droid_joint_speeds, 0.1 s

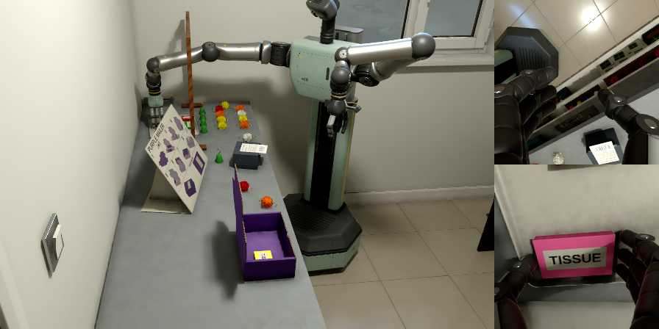R joints 97 59 -126 32 -77 28 18, 484 -714 22, 0 2 -100, 67 74 1, 96, tips 0 -57 145, 23 57 147, 0 57 147, -23 57 147. L joints 141 47 -124 129 -75 29 -14, 412 238 197, 0 1 -100, 100 0 0, 49, tips 0 34 145, 23 -33 146, 0 -32 146, -23 -32 146. Torso joints 649. Base. Camera 2005 892 981, -72 -49 -49, -57 82 1

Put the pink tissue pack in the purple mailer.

[0.00, 0.00, 0.00, 0.00, 0.00, 0.00, 0.00, 0.28, 0.000, -0.077, 0.001, 0.000, 0.020, 0.000, 0.000, 0.031, 0.000, 0.000, 0.031, 0.000, 0.00, 0.00, 0.00, 0.00, 0.00, 0.00, 0.00, 0.61, 0.000, 0.000, 0.000, 0.000, 0.000, 0.000, 0.000, 0.000, 0.000, 0.000, 0.000, 0.000, 0.000, 0.000, 0.000, 0.00]
